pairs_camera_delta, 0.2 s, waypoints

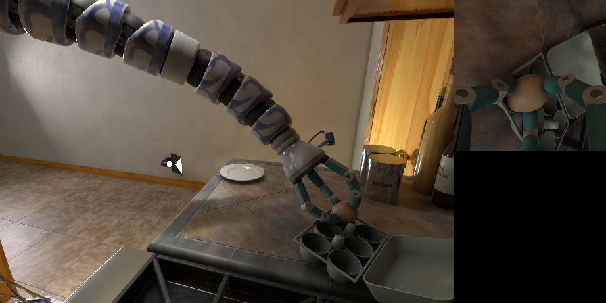R 218 106 486, 60 77 -22, -25 -8 -97, 36, tips 0 -25 146, 22 13 146, -24 14 146. Camera 318, -1 -95 -31

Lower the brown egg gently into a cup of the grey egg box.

position x=-2 y=+8 z=+7 rotation rx=-0.2 ry=+0.5 rz=-0.4 grip=-15 thumb thumb_x=-1 thumb_y=+11 thumb_z=-5 index index_x=-10 index_y=-6 index_z=-4 middle middle_x=+14 middle_y=-9 middle_z=-7
